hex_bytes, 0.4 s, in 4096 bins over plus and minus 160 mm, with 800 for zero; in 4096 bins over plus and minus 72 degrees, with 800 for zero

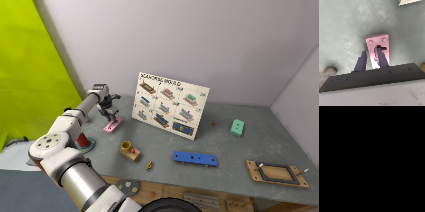R -296 589 542, 1 100 -1, 92 -2 -39, 30. Base. Camera 621, 0 66 75, 100 0 0

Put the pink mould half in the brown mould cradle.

78A89D7098127F88285C4800800800
